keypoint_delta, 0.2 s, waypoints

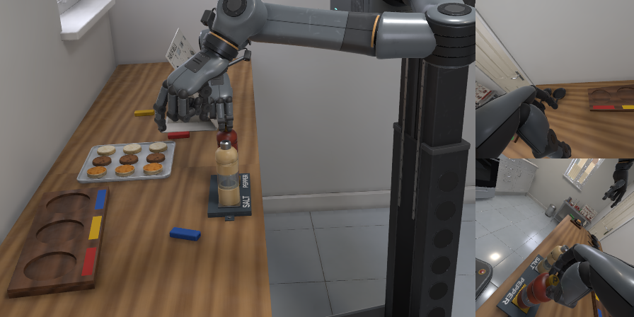R -63 576 1523, 0 100 1, 4 1 -100, 16, tips 16 31 123, 25 65 124, 6 63 124, -13 41 58. L -119 388 1057, -12 98 17, 77 -1 63, 46, tips 17 -4 124, 27 -88 125, 6 -44 75, -13 -40 66. Base. Camera 1610, -2 41 91, 100 6 0

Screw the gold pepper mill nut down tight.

R501500500507500485493500515t505526490i499485495m500488495r500500500 L499500500498500498504500504t500500500i500500500m500500500r500500499 B500500500
